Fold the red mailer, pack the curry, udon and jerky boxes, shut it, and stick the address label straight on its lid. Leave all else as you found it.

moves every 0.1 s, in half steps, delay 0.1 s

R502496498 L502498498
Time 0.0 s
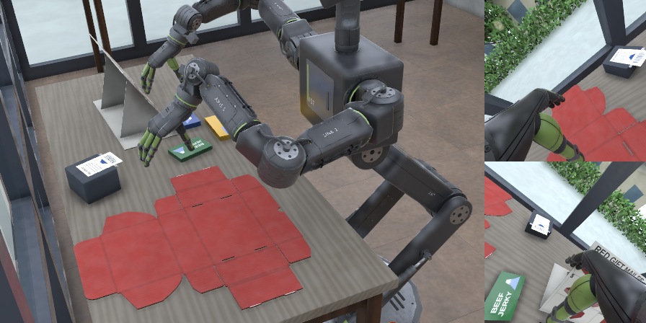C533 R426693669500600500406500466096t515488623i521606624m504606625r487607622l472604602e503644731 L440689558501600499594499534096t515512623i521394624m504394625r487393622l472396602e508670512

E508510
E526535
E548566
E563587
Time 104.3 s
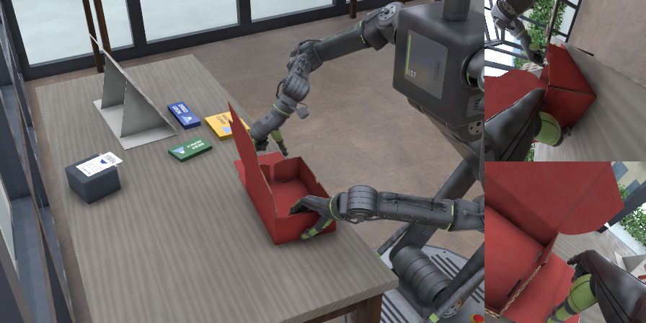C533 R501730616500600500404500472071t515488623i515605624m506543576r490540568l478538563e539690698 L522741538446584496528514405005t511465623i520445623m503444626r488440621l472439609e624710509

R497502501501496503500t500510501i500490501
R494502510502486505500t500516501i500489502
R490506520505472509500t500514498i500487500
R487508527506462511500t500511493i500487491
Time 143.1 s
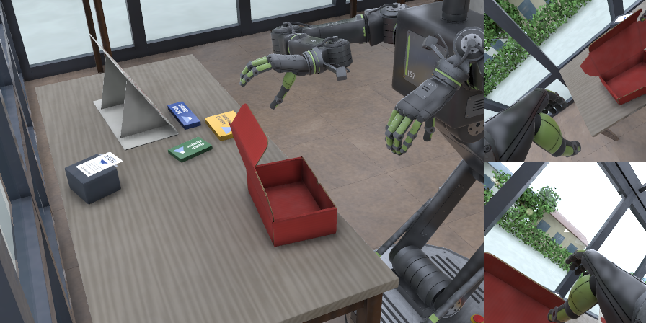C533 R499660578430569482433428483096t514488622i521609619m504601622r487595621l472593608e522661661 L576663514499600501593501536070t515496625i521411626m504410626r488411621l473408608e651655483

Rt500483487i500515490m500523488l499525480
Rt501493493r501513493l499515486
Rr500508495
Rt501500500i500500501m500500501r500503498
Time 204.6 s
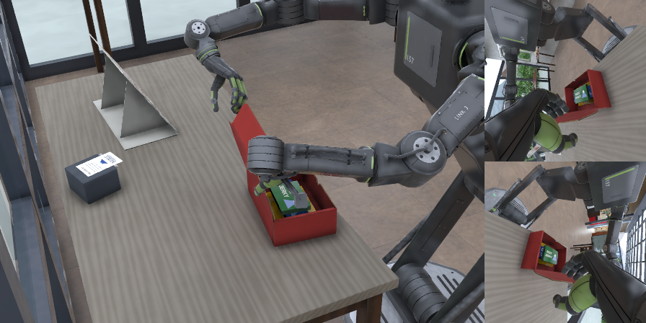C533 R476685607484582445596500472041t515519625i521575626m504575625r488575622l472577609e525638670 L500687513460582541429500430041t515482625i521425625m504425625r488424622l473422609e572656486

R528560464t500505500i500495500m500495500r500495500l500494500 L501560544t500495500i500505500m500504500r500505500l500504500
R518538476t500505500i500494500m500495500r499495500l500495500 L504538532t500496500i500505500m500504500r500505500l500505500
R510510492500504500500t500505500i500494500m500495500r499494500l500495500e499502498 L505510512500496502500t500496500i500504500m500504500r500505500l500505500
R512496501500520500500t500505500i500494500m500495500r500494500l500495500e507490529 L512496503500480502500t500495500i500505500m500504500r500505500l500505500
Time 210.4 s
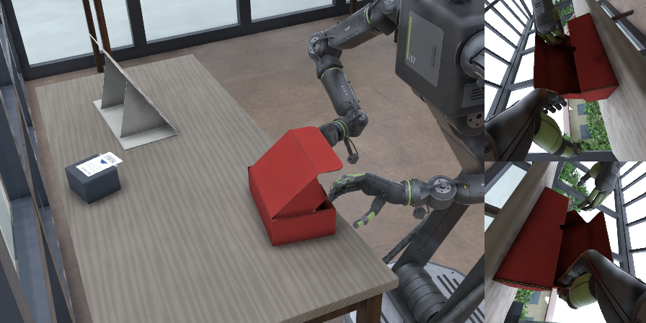C533 R518715596401515495501471404000t514533624i521545624m504551625r488560620l473559609e552679689 L544714526418530452556533424075t515498625i521408625m504408625r488407622l473408608e672698527

L456450479528474472500e399500374
Rl501500500 L452444486529472468500e378518426
L445436499531468465500e347540476
L445434515536468464500e324554537
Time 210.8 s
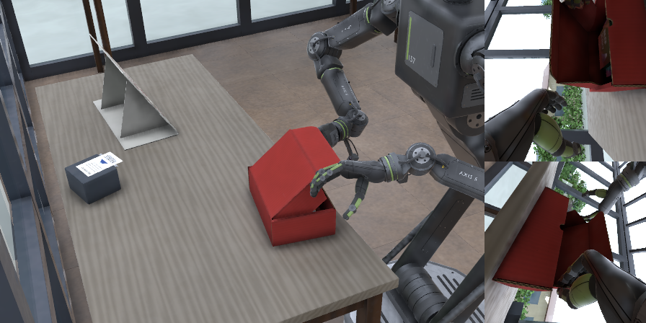C533 R518715596401515495500471404000t514533624i521545624m505551625r488560620l473558609e552679689 L535704521439557446578532445075t515498625i521408625m504408625r488407622l473408608e652699500

L446438534536468462500e303548581
L452444552537468460500
L462454571537466458500
L472466578537466460500
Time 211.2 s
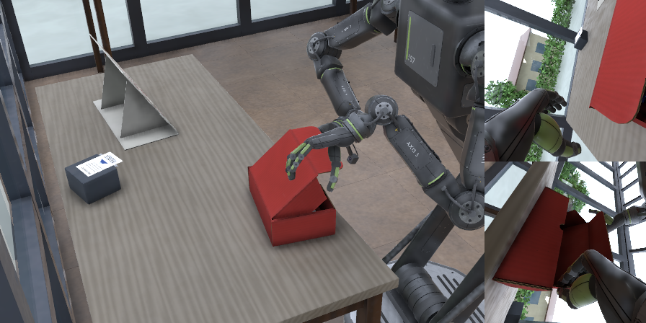C533 R518715596401515495501471404000t514533624i521545624m505551625r488560620l473558609e552679689 L525693529471584454595518473075t515498625i521408625m504408625r488407622l473408608e611708514

L485476568531470467500
L494486550522478477500e444478618
L500494527514488487500e483492611
L503498511506494493500e497496561
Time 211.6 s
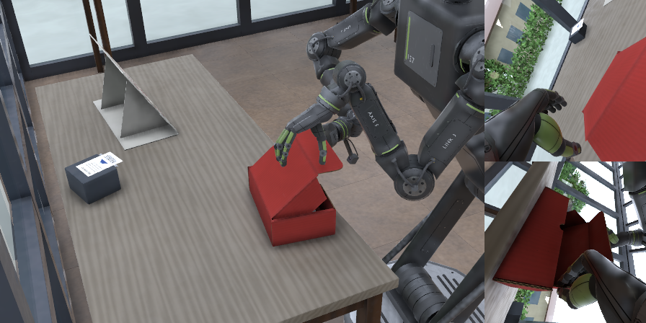C533 R518715596401515495501471404000t514533624i521545624m505551625r488560620l473559609e552679689 L522689543499595469600500494075t515498625i521408625m504408625r488407622l473408608e587703538

Le500498515
hold
hold
Rt505515495
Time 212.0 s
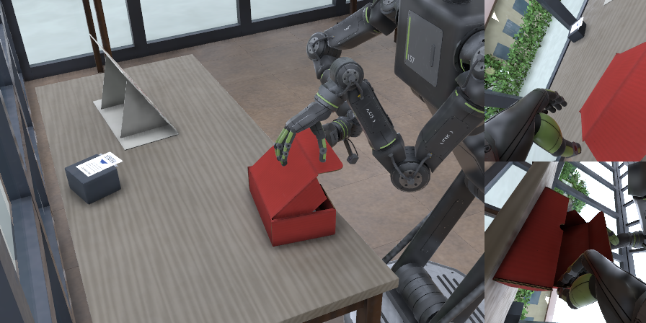C533 R518715596401515495501471404000t514533624i521545624m505551625r488560620l473559609e552679689 L522689544501595470600498496075t515498625i521408625m504408625r488407622l473408608e587702545

hold
hold
L501500496
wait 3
L502498500
hold
hold
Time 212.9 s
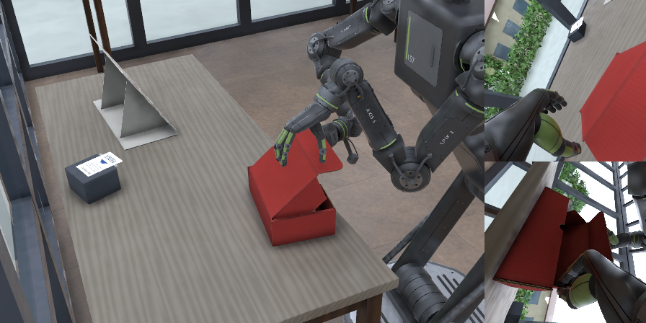C533 R518715596401515495501471404000t514533624i521545624m505551625r488560620l473559609e552679689 L522689544501595470600498496075t515498625i521408625m504408625r488407622l473408608e587702545

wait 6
L502496500
L496492509503502503500e493496496
L486482523504506507500e484492490
L475470541508510510500e474484481
L470460561511514513500e464476472
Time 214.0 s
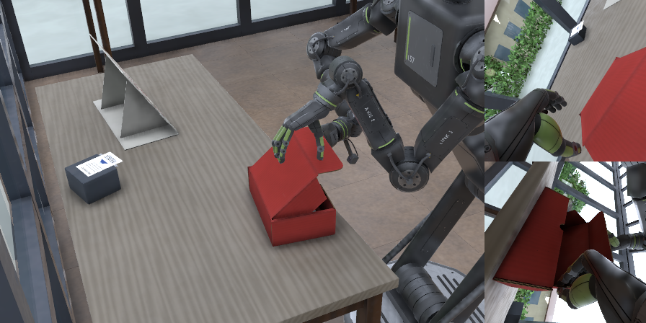C533 R518715596401515495501471404000t514533624i521545624m505551625r488560620l473559609e552679689 L520687546498596472600500494075t515498625i521408625m504408625r488407622l473408608e585701544

L470456577515518516500e457470467
L476456589517520513500e452464461
L484460597518520509500e447454456
L494470598518520500500e445444449
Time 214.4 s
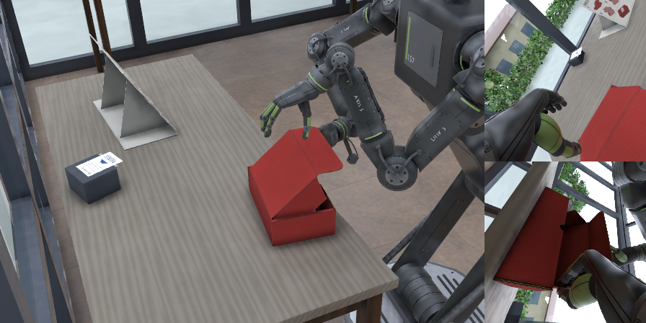C533 R518715596401515495501471404000t514533624i521545624m505551625r488560620l473559609e552679689 L513678565485598484597512481075t515498625i521408625m504408625r488407622l473408608e573692535

L508484593516518492500e445434447
Rt506515496l499500500 L518498577515512483500e448426446
L527512558514504477500e453422447
L530522536510494469500e458418444
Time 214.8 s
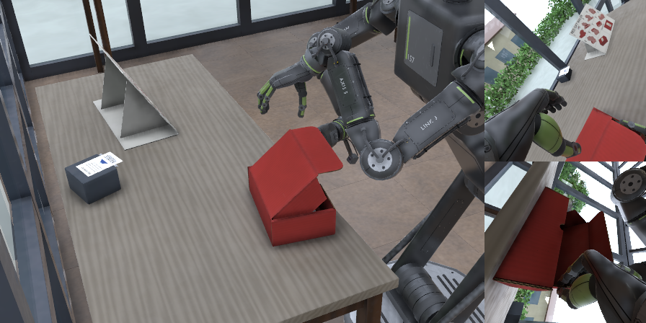C533 R518715596401515495501471404000t514533624i521545624m505551625r488560620l473559609e552679689 L514676583490599494596508472075t515498625i521408625m504408625r488407622l473408608e564681527

L531528516506484467500e466412448
L528528497504476466500e474416454
L524526479502468466500e482420456
L520520470500464467500e487424462
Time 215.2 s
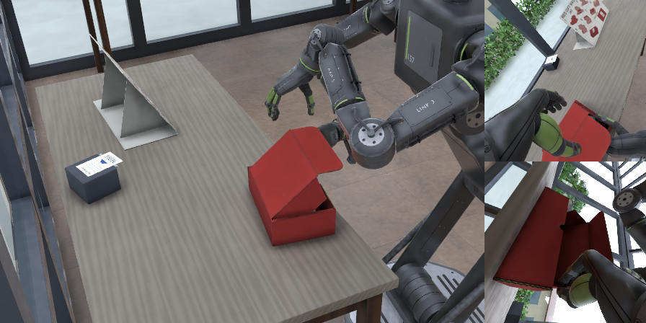C533 R518715596401515495501471404000t514533624i521545624m505551625r488560620l473559609e552679689 L521682587513599499598487482075t515498625i521408625m504408625r488407622l473408608e557663516

L515514467499464473500e492430467
L512510468499466479500e496442476
Rt506515495l501500500 L509504471498470483500e499454481
L507500479499480487500e501472486
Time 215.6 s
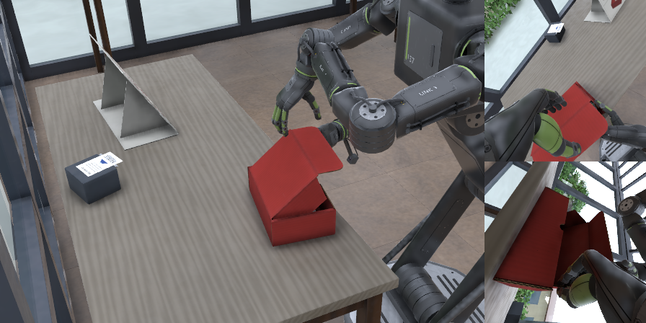C533 R518715596401515495501471404000t514533624i521545624m505551625r488560620l473559609e552679689 L524686581533594505594467508075t515498625i521408625m504408625r488407622l473408608e555649509

L503500486500488494500e500482494
hold
L502498499
hold
